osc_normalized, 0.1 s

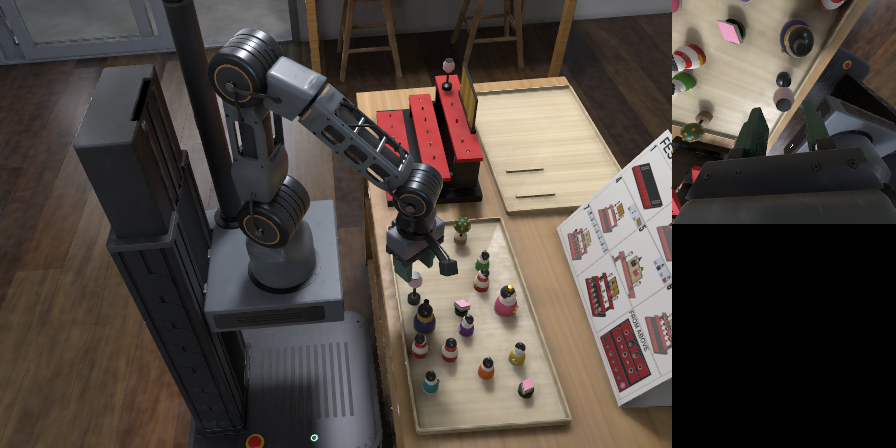R 318 -124 109, 0 0 -100, -82 -57 0, 44. Base. Camera 175 -831 962, 0 70 -72, 100 -6 -6

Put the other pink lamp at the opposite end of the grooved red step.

[-0.001, -0.003, -0.029, 0.000, 0.000, 0.000, 0.07, 0.000, 0.000, 0.000]
